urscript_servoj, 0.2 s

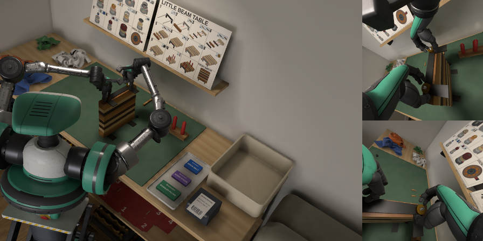R joints 113 35 -86 69 99 -67 -4, 655 -130 1082, 1 0 -100, 78 62 1, 34, tips 15 22 125, 24 71 125, 6 71 125, -10 41 66, -21 39 59. L joints 139 11 -109 92 92 -74 84, 523 -57 1082, 0 -1 -100, -100 -8 0, 34, tips 15 -22 125, 24 -71 125, 7 -71 125, -10 -40 66, -21 -39 59. Torso joints 214. Base. Camera -799 -521 2232, 74 5 -67, 19 -97 14
servoj([1.9653, 0.6141, -1.5035, 1.2020, 1.7202, -1.1743, -0.0636]) # right
rq_move(164) # right
set_thumb([0.015, 0.022, 0.125]) # right
set_index([0.024, 0.071, 0.125]) # right
set_middle([0.006, 0.071, 0.125]) # right
set_ring([-0.010, 0.041, 0.066]) # right
set_little([-0.021, 0.039, 0.059]) # right
servoj([2.4256, 0.1975, -1.9027, 1.6036, 1.5981, -1.2910, 1.4629]) # left
rq_move(166) # left
set_thumb([0.015, -0.022, 0.125]) # left
set_index([0.024, -0.071, 0.125]) # left
set_middle([0.007, -0.071, 0.125]) # left
set_ring([-0.010, -0.040, 0.066]) # left
set_little([-0.021, -0.039, 0.059]) # left
set_torso([0.214])
set_base([0.000, 0.000, 0.0000])

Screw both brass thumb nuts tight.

servoj([1.9664, 0.6111, -1.5050, 1.1976, 1.7186, -1.1768, -0.0615]) # right
rq_move(163) # right
set_thumb([0.015, 0.021, 0.125]) # right
set_index([0.024, 0.070, 0.125]) # right
set_middle([0.006, 0.071, 0.126]) # right
set_little([-0.021, 0.040, 0.058]) # right
servoj([2.4250, 0.1977, -1.9021, 1.6040, 1.5980, -1.2897, 1.4597]) # left
rq_move(165) # left
set_thumb([0.015, -0.023, 0.125]) # left
set_index([0.024, -0.072, 0.125]) # left
set_ring([-0.010, -0.040, 0.065]) # left
set_base([0.000, 0.000, -0.0003])
